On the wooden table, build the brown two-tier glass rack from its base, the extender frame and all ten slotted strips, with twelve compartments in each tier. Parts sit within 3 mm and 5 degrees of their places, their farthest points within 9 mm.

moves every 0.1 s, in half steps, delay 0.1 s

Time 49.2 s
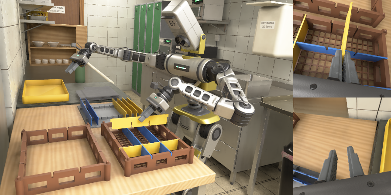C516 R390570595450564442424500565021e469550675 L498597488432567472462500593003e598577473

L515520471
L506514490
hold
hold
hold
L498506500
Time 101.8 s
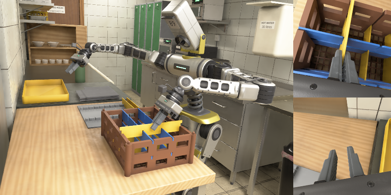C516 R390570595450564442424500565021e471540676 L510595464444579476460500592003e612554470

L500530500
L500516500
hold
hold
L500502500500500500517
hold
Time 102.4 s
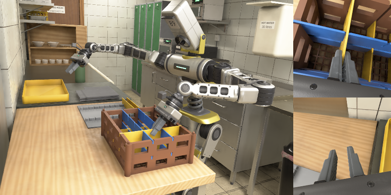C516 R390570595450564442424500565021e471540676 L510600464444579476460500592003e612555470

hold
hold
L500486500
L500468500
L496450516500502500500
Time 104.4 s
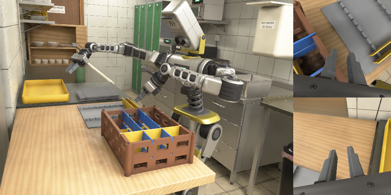C516 R390570595450564442424500565021e471540676 L493586532440575528539498592020e580553470

L478498599501536504500
L478498599501538504500
L478500599501538504500
L480502598501538504500e428504541
L480508598503538503500e429504547
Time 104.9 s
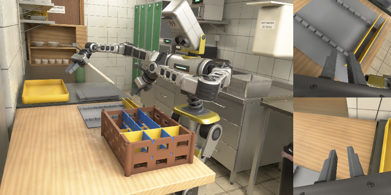C516 R390570595450564442424500565021e471540676 L487586559451573548568498573020e560556478

L479512596503536503500e434514550
L481524594501536504500
L482538591501534504500
L485554578500526502500
L488566557500514502500
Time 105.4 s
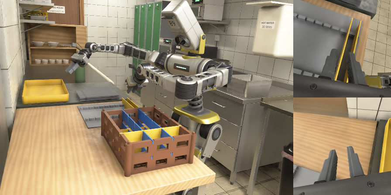C516 R390570595450564442424500565021e471540676 L482592585468571562589500546020e542560493

L492564533500506502500
L497546513
L499524502
L500510498
hold
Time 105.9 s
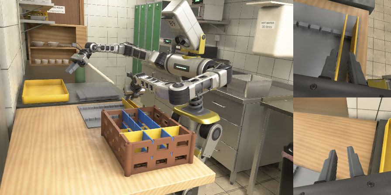C516 R390570595450564442424500565021e471540676 L480605593472571565592500539020e538568500

hold
hold
L500520500
L500540500
L500550500
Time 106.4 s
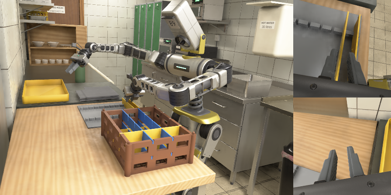C516 R390570595450564442424500565021e471540676 L480608593472571565592500539020e539569500

L500546500
L500528500
hold
hold
L500500500500500500480
hold
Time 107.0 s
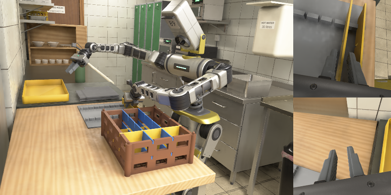C516 R390570595450564442424500565021e471540676 L480616593472571565592500539020e540574501

hold
hold
L500498500
L500480500
L500456500
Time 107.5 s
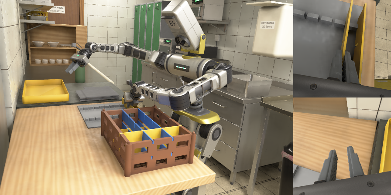C516 R390570595450564442424500565021e471540676 L480615593472571565592500539003e540574501

L500428498
L500408494500498500500
L502396483500490500500
L503398470500480500500
L507414455502472500500
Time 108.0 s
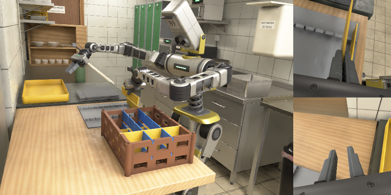C516 R390570595450564442424500565021e471540676 L480593591468571563590500544003e539563498

L509436440500466500500
L510460427500462500500e542460454
L512480418500460500500
L515494412500460500500
L514498410500462500500
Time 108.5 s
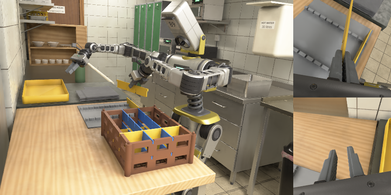C516 R390570595450564442424500565021e471541676 L483581572449571549570500571003e548552486

L515500412500462500500
L516500411500462498500
L516500411500462498500
L516500409500460500500
L518502409500460500500e560494474
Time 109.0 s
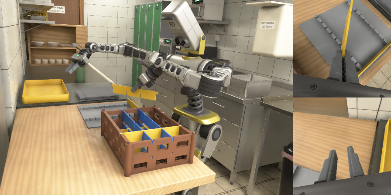C516 R390570595450564442424500565021e471541676 L487580548435571529541500591003e564551476

L518500411500462500500
L518500411500462500500
L518502409500460498500
L520500408500460498500
L520500410500462500500
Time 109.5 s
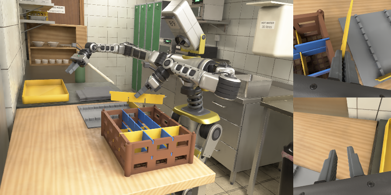C516 R390570595450564442424500565021e471540676 L492581523430571504505500600003e579551470

L520500410498462500500e546496492
L522500408498462500500e542494495
L521500406500462500500e541496498
L523502403500464500500e543500497
L523508403500474500500e549504500
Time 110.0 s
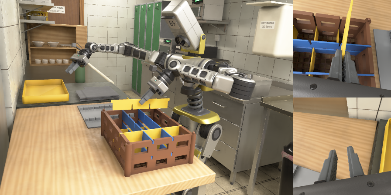C516 R390570595450564442424500565021e471540676 L497581499432571479470500595003e592551468

L523514414500484500500
L516520440
L507520469
L502514491
hold
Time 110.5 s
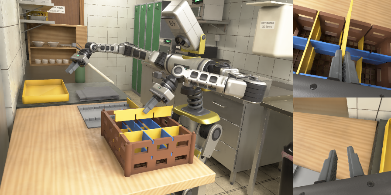C516 R390570595450564442424500565021e471540676 L501585482435571472461500592003e603552468

hold
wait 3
L498498500
hold
hold
hold
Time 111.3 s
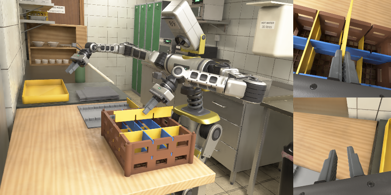C516 R390570595450564442424500565021e471540676 L501585482435571472461500592003e603553468

L500508500
L500518500
L500530500
L500540500
L500546500
L500544500
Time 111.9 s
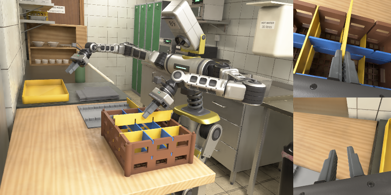C516 R390570595450564442424500565021e471540676 L501591482435571472461500592003e603555468

L500536502
L500528502
L500516500
hold
hold
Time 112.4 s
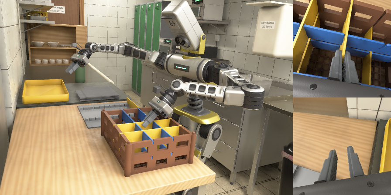C516 R390570595450564442424500565021e471540676 L501599482435571472460500592003e603559469

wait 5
L500502498500500500517
hold
hold
hold
L500486502
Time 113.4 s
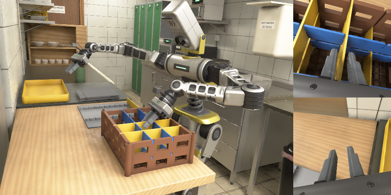C516 R390570595450564442424500565021e471540676 L501600482435571472460500592020e603559469

L500466502e500480498
L497448519500504500500
L491442552500510500500
L485450580500520500500
L484470591500530500500
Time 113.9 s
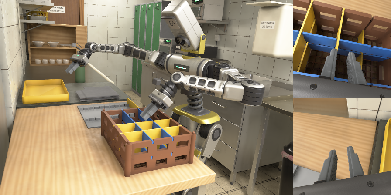C516 R390570595450564442424500565021e471540676 L500590487434571474464500593020e601555468

L485486595500538500500
L483494595500540500500e463494501
L483498595500540500500e459494502
L485500595500540500500e459498502
L487502594500540500500e454500506
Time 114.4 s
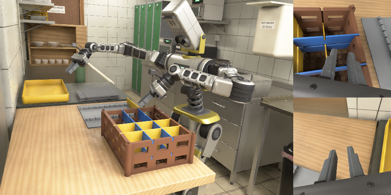C516 R390570595450564442424500565021e471540676 L496586512429571497495500600020e591553468

L487500594502540500500
L487500594502540500500
L486500592500540500500
L488500592500540500500
L489500594500538500500
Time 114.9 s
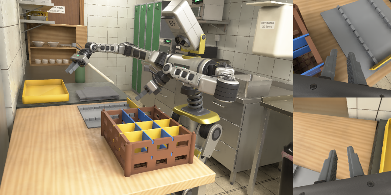C516 R390570595450564442424500565021e471540676 L493586538433571523532500595020e577553471

L489500594500538500500e438496522
L491500593500540500500e439494526
L490500591500540500500e441498527
L490504591502540500500e439502534
L490510591502538500500
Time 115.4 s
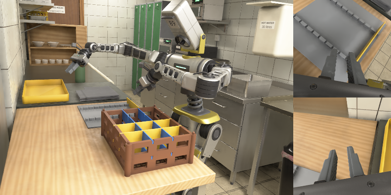C516 R390570595450564442424500565021e471540676 L490586563446571545564500577020e560553478

L492512589500538502500
L492520589500540502500
L493534586500540500500
L493550578500532500500
L493566562500520500500
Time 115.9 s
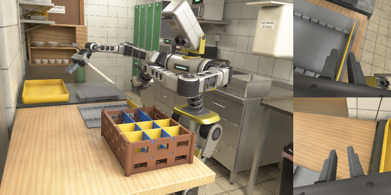C516 R390570595450564442424500565021e471540676 L488591587466571562587500549020e544557491

L496566540500510500500
L498550517
L499530504
L500512500
hold
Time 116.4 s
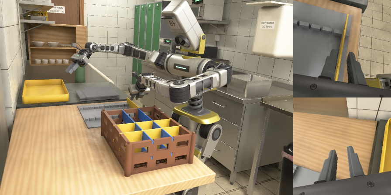C516 R390570595450564442424500565021e471540676 L487605596472571565592500540020e539566498

hold
L500520500
L500540500
L500550500
L500546500
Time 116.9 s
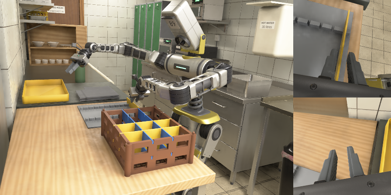C516 R390570595450564442424500565021e471540676 L487610596472571565592500540020e539568499

L500528500
hold
hold
L500500500500500500480
hold
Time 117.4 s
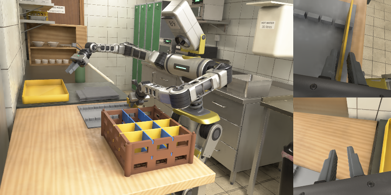C516 R390570595450564442424500565021e471540676 L487616596472571565592500540020e540572499

hold
hold
L500498500
L500480500
L500458500
L501432498
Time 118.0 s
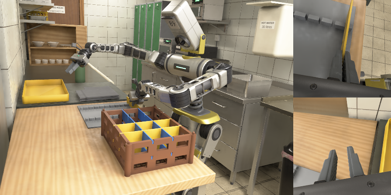C516 R390570595450564442424500565021e471540676 L487613596472571565592500540003e540571499

L500410494e493442489
L500400485500490500500e500438484
L498404476500480500500e507440480
L499420463500470500500
L499438455500464500500
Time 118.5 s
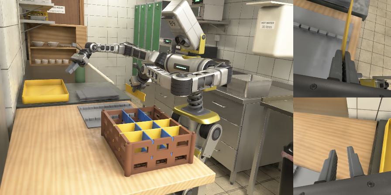C516 R390570595450564442424500565021e471540676 L487589592466571561587500549003e539557496

L500456442500462500500
L500470434500462500500
L502484427500462500500
L503496423500462500500
L503500423500462500500
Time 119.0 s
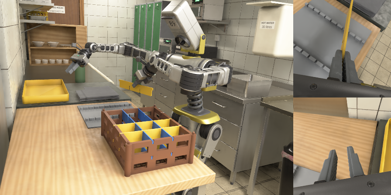C516 R390570595450564442424500565021e471540676 L487581575446571546565500576003e547549487

L503500423500462500500
L503500423500462500500
L505502422500462500500
L505502422500462500500e536492480
L505500422500462500500
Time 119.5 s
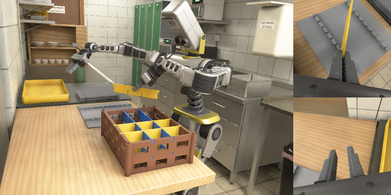C516 R390570595450564442424500565021e471540676 L488581554434571524534500594003e559549479

L507500422500462498500
L507500422500462498500
L507500422500462500500
L507500422500462500500
L509500421498462500500
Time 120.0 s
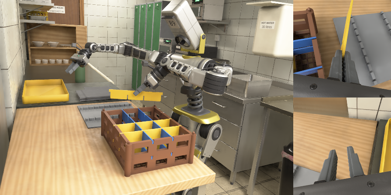C516 R390570595450564442424500565021e471540676 L490581533429571500500499600003e568548474

L509500421498460500500e526492489
L508502419500460500500
L510502417500464498500
L511508415500472498500
L510514417500482500500
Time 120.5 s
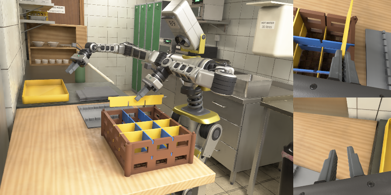C516 R390570595450564442424500565021e471540676 L492581512434571476466500594003e575548471

L507520438
L504520468
L501514489
hold
hold
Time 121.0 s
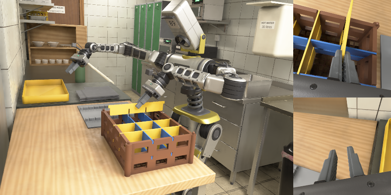C516 R390570595450564442424500565021e471540676 L493585500435571472461500592003e584551469

hold
hold
hold
L499498502
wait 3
L500508500
L500518500
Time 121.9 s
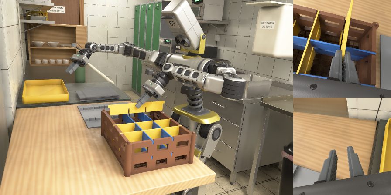C516 R390570595450564442424500565021e471540676 L493585501435571472461500592003e584551469

L500530502
L500540502e502516500
L500546502e502516500
L500544500
L500536500
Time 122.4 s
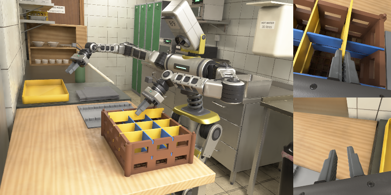C516 R390570595450564442424500565021e471540676 L493595501435571472460500592003e584554469

L500528500
L500516502
hold
hold
L500500500500500500531
hold
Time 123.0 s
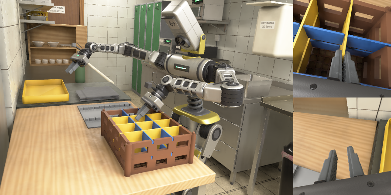C516 R390570595450564442424500565021e471540676 L493599501435571472461500592003e584558469

hold
hold
L500488500
L500466500
L503440495
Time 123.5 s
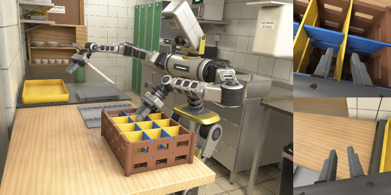C516 R390570595450564442424500565021e471540676 L493599501435571472461500592034e584557469

Re500498500 L510418489e517454496
L525410475
L542418456
L555438441
L560454435
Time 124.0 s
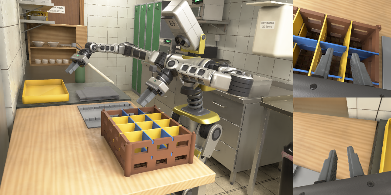C516 R390570595450564442424500565021e471540676 L498579495435571472461500592034e592548468

L552468445
L539480459
L523490476
hold
L500500498
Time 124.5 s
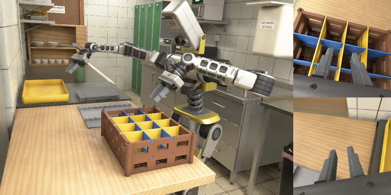C516 R390570595450564442424500565021e471540676 L510571483435571472461500592034e610547469

hold
hold
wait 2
L501502498
hold
hold
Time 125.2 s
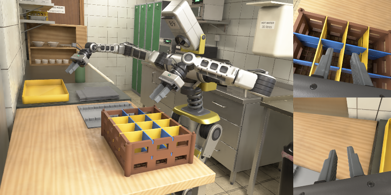C516 R390570595450564442424500565021e471540676 L510571482435571472461500592034e611547469

hold
hold
hold
hold
hold
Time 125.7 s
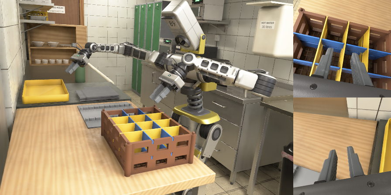C516 R390570595450564442424500565021e471540676 L510571482435571472461500592034e611547469

hold
hold
hold
hold
hold
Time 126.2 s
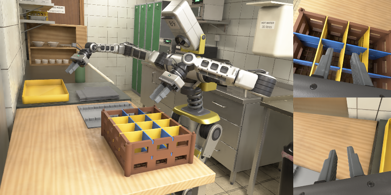C516 R390570595450564442424500565021e471540676 L510571482435571472461500592034e611547469

done
